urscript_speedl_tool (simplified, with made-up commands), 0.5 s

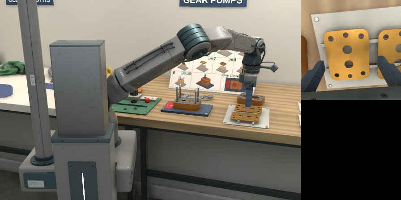R 403 446 1358, 0 100 0, -32 0 -95, 91. Camera 492, 0 31 95, 100 1 0

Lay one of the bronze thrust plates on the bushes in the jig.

speedl(in_tool([0.003, -0.004, 0.012, 0.00, 0.00, 0.00]), a=5)
rq_move(45)
